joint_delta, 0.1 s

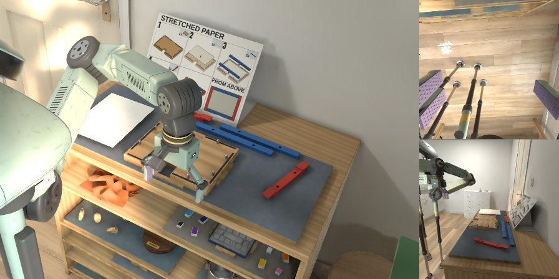R joints -23 112 58 125 53 101 68, 434 -239 231, 0 0 -100, 0 -100 0, 120. Torso joints 618. Base. Camera -188 -652 981, 68 37 -63, 53 -84 8

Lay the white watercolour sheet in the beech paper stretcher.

R499500499501500500500500 B490529500
